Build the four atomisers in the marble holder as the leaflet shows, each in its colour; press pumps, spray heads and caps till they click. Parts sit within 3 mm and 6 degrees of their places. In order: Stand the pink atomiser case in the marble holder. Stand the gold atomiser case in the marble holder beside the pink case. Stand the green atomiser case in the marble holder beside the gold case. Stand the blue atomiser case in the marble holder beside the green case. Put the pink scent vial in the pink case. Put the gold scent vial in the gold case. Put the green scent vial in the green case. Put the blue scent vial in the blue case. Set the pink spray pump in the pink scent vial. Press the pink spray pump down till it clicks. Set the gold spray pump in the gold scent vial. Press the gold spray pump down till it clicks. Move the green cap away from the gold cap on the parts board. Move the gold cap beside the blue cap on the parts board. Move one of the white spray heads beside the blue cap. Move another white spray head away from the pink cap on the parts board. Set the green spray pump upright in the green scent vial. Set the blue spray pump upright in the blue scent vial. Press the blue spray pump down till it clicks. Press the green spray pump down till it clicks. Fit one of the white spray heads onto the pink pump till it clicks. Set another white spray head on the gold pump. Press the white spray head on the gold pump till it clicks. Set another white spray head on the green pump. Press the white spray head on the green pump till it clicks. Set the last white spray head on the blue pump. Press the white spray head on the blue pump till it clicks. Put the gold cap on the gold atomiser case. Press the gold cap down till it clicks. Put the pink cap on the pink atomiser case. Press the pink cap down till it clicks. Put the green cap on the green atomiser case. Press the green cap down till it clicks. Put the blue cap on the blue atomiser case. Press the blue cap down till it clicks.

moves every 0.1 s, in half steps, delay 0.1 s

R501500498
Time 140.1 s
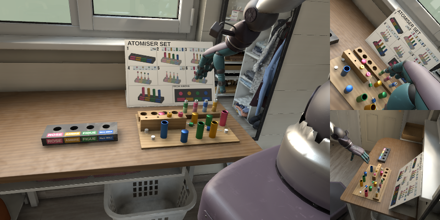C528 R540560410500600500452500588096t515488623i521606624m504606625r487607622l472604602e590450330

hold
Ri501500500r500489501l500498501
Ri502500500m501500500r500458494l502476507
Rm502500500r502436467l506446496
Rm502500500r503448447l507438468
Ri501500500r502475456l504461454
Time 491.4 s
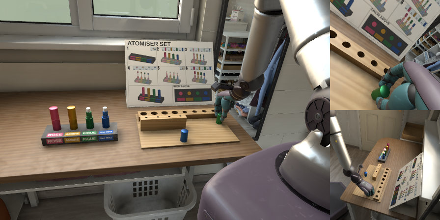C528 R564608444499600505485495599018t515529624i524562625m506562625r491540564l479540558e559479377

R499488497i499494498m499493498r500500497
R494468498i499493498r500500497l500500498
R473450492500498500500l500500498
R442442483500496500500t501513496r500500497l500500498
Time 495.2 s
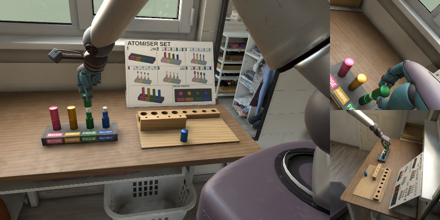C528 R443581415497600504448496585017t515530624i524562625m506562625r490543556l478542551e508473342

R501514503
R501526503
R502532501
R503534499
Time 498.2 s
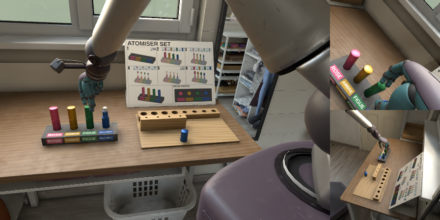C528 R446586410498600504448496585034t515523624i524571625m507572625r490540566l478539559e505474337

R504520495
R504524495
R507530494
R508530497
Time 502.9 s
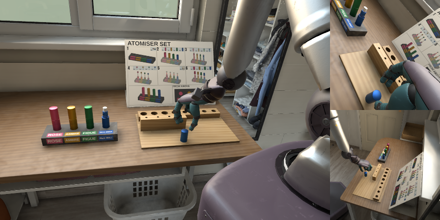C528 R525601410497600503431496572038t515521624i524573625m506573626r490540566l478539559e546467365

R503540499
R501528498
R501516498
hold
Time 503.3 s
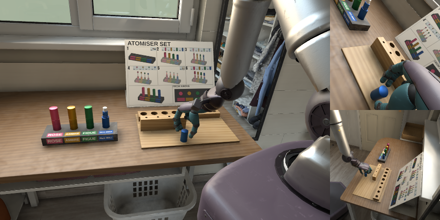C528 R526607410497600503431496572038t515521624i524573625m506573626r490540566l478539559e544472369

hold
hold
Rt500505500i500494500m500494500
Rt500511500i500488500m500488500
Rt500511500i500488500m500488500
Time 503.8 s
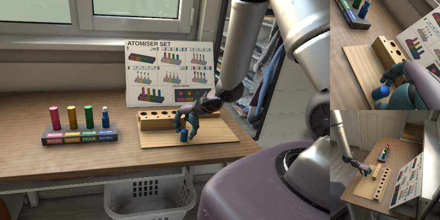C528 R526608410497600503431496572032t515523624i524570625m506570626r490540566l478539559e544473369

Rt500509500i499495500m500494500
Rt500499500m500499499
Rt501505498i499498499m500497498
Rt501510497i499494498m500494497r500500497l501500497
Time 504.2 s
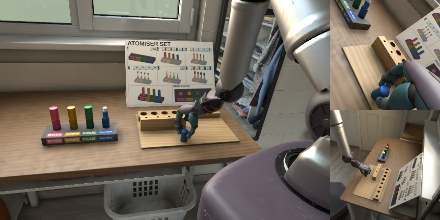C528 R526608410497600503431496572020t515528625i524563626m506563626r490540566l478539559e544473369

Rt501514496i499493498m500493497
R500496500
R498476499t501513496i499493498m500493498r500500497l501500498
R489454500500502500500l500500498
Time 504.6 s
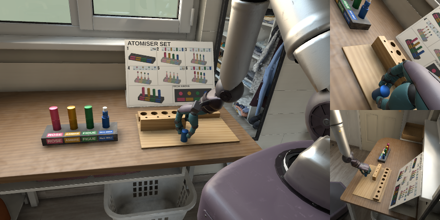C528 R526608410497600503431496572017t515530624i523562625m506562625r491540563l479539556e544472369

R460434502500506500500r500500497l500500498
R425424507500510500500r499500497l500500498
R398426510500512500500
R384432511500514500500r500501497l500501498
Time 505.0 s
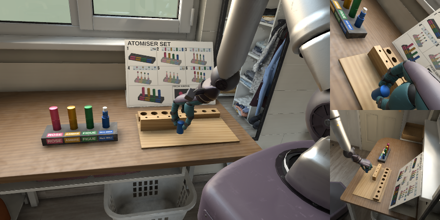C528 R517596411497600503434496575017t515530624i524562625m507562625r490540559l479539554e543463358

R380440511500516500500
R375444511502516501500
R375448511502516501500r499501499l500501499
R373452510500516500500
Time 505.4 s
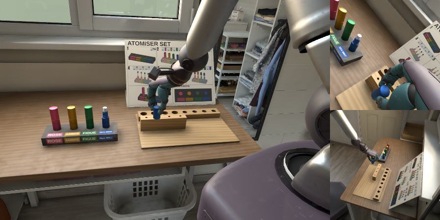C528 R495585414497600504442496581017t515530624i524562625m507562625r491541557l479540552e533460348

R373458512500516500500
R371464511500516500500r500502499l500501499
R373476512502516501500
R380488511502514501500
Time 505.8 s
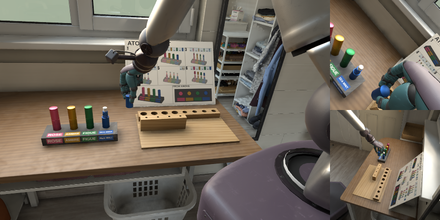C528 R471578416498600503450496587017t515530624i524562625m507562625r490542556l478542551e520463341

R414508508
R450524504502506501500
R483522504
R496510500
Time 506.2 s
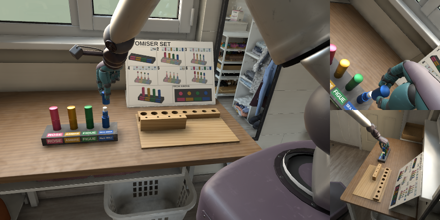C528 R456580417498600504455496589017t515530624i524562625m507562625r490543556l478542551e510470339

hold
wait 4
R504498500
hold
R504498500
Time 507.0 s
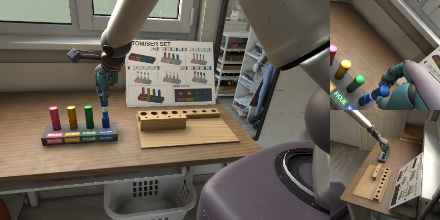C528 R456581417498600504456495590017t515530624i524562625m507562625r490543556l478542551e509470339

hold
hold
R502506501
R502514501
R502526501
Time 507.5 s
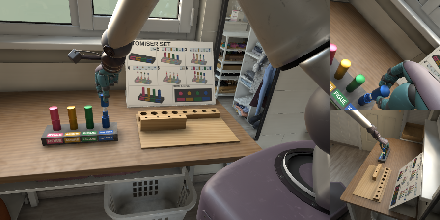C528 R456582418498600504456495590017t515530624i524562625m507562625r490543556l478542551e509471339

R502532501
R503536499
R503534499
R503530499
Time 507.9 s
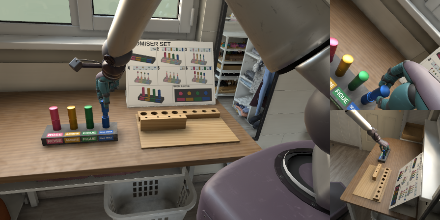C528 R456589418498600504456495590017t515530624i524562625m507562625r490543556l478542551e505475340

R503522499
R503512499
hold
hold
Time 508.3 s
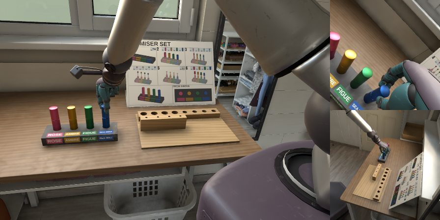C528 R456592418498600504456495590017t515530624i524562625m507562625r490543556l478542551e503477340

hold
hold
Rt500506498i500497499m499496498
Rt501500500i500499500m500499500
R502496501t500498500i500502500m500502500
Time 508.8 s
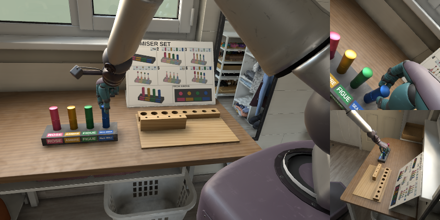C528 R456592418498600504456495590018t515529624i524562625m506562625r490543556l478542551e503477340

Rt500496500i500505500m501505500
Rt500493500i500509500m500510500r500499502l500499501
Rr500497503l501497503
Rt500497500m500505500r500498506l500499504
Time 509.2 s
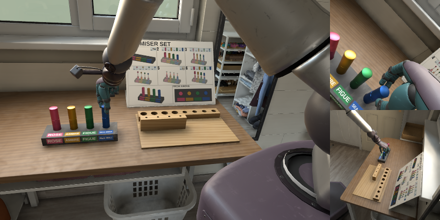C528 R456592418498600504456495590033t515523624i524570625m507571626r490542557l478541552e504477340

Ri500501500m500501500r500499504l501499503
Rl501499506
Rm500499500r500500502
R503486499r500500502
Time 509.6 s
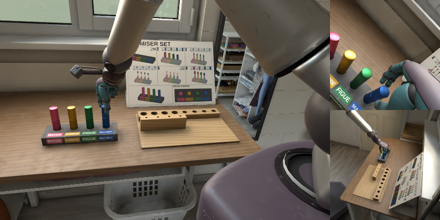C528 R456592418498600504456495590035t515522624i524571625m507572626r490541562l479539558e504477340

R503464499r500500502
R506458492r500500502
R513472480r500500502
R517490470r500500502
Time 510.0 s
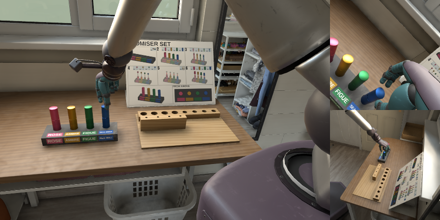C528 R457586417498600505456495589034t515522624i524571625m507571626r490540565l479539559e506473339

R519496467
R516500474
R509506484
R505514493
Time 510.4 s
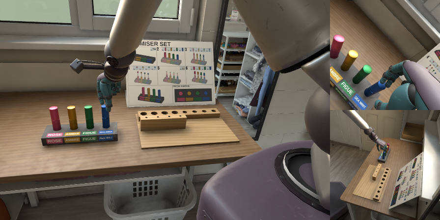C528 R459586412498600505456495589034t515522624i524571625m507571626r490540566l479539559e506471335

R504520495
R504524495
R507530494
R507532494m500502501
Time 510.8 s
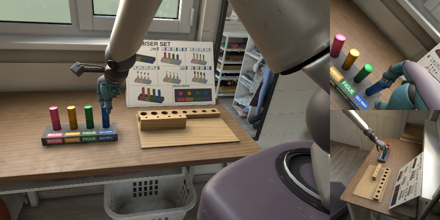C528 R459588412496600506456493589032t515522624i524570625m506569624r490540566l479539559e504473334

Ri500502501
R508530492
Ri500502501m500503502
Rm500504502
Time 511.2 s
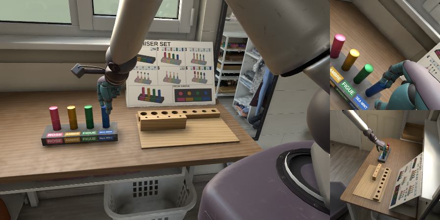C528 R459588412495600507456492589033t515522624i524570625m506570624r490540566l479539559e503473333

R509530495493500495500i500503501
Ri500503502m500504503
hold
Rm500504503
hold
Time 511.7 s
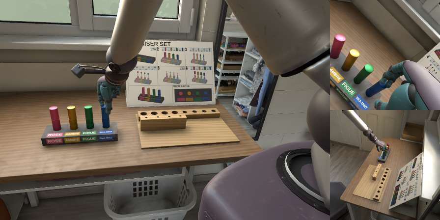C528 R459588412495600507456491589034t515522624i523571625m506571625r490540566l479539559e503473333

R509520495t500488501i500516501m500518502
R509504495t500487500i500519500m501521501
R513478490t500489500i500519499m501521500
R517444486i500513498m501516500
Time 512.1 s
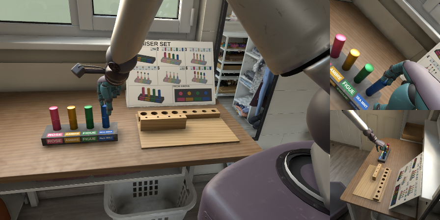C528 R459588411497600506456493589058t515512624i523586626m506584625r490540566l479539559e505472333

R526412476i500499499m500503500
R538398462i500493500m499493500
R544404454m499490500e584428462
R547414453e583438460
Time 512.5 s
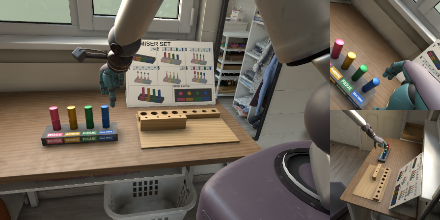C528 R464573406497600505456495590064t515509624i523587625m506590626r490540566l479539559e518459327

R542434459i500498500
R532460466
R523482477
hold
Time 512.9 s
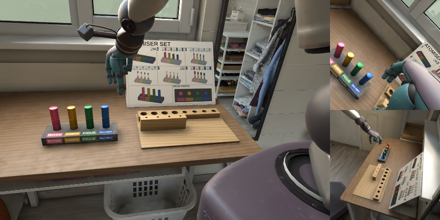C528 R471562399497600505456495589061t515509624i523584625m506585625r490540566l479539559e527453321

hold
R503498499
hold
hold
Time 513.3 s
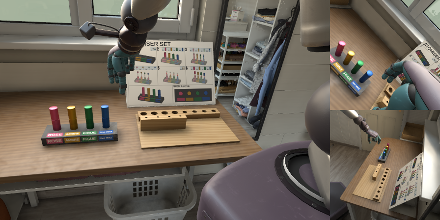C528 R472562398498600504456495590061t515509624i523584625m506585625r490540566l479539559e528452321

hold
hold
hold
hold
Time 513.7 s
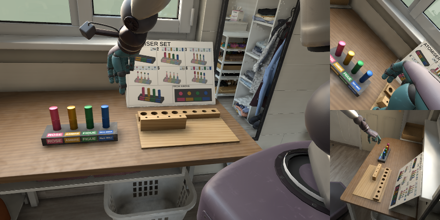C528 R471562398498600504456495590061t515509624i523584625m506585625r490540566l479539559e528452321

hold
hold
hold
hold
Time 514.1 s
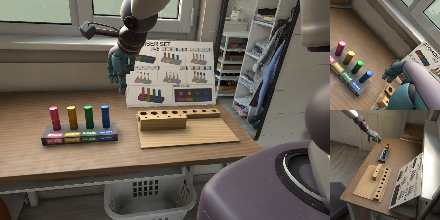C528 R471562398498600504456495590061t515509624i523584625m506585625r490540566l479539559e528452321

done
